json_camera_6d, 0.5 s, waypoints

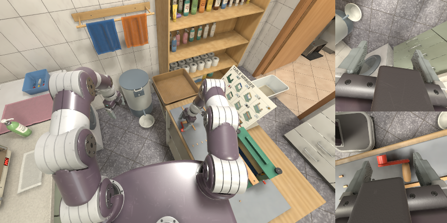R 109 85 1002, -37 62 69, -30 -79 54, 86. L -292 -11 830, 0 55 84, -32 79 -52, 94. Base. Camera 1814, 0 -56 -83
{"right": {"position": [0.109, 0.085, 1.002], "rotation": [-0.881, 0.008, -0.473, -0.298, -0.785, 0.543], "gripper": 0.086}, "left": {"position": [-0.292, -0.011, 0.830], "rotation": [0.949, 0.267, -0.170, -0.317, 0.792, -0.522], "gripper": 0.094}, "base": [0.000, 0.000, 0.000]}

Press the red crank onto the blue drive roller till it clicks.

{"right": {"position": [0.109, 0.109, 1.039], "rotation": [-0.881, 0.006, -0.472, -0.298, -0.782, 0.547], "gripper": 0.086}, "left": {"position": [-0.292, -0.011, 0.830], "rotation": [0.949, 0.267, -0.171, -0.317, 0.792, -0.522], "gripper": 0.094}, "base": [0.000, 0.000, 0.000]}
